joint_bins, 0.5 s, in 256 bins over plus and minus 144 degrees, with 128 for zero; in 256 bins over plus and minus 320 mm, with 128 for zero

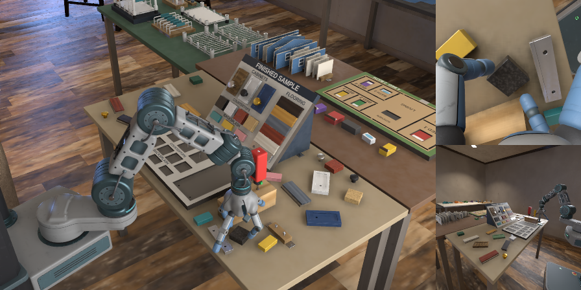R joints 43 -3 24 113 0 44 -137, 463 -339 41, 0 0 -100, -14 99 0, 59, tips 0 -39 157, 123 0 139, 0 39 157, -123 0 139. Torso joints 547. Base. Camera -344 -1077 1137, 57 59 -58, 71 -70 -1

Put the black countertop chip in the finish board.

128 128 130 128 129 125 128 94 128 128 128 129 128 127 128 128 128 127 128 127 128 128 128 128
